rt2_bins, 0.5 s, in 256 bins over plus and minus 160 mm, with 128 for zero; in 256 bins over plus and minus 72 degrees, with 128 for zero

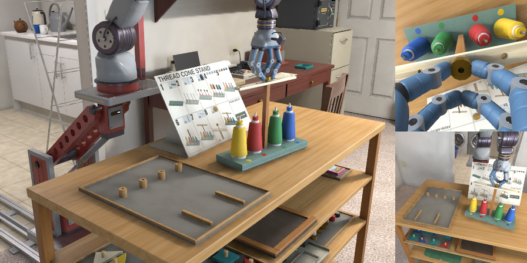R 774 150 278, -1 1 -100, -34 -94 0, 18, tips 18 -17 146, 18 18 146, -18 5 141, -18 -5 141. Base. Camera 1521 -1093 564, -61 73 -32, 77 64 0

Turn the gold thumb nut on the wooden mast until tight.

0 134 135 128 127 128 64 243 128 109 137 128 153 141 128 143 136 128 113 136 128 128 128
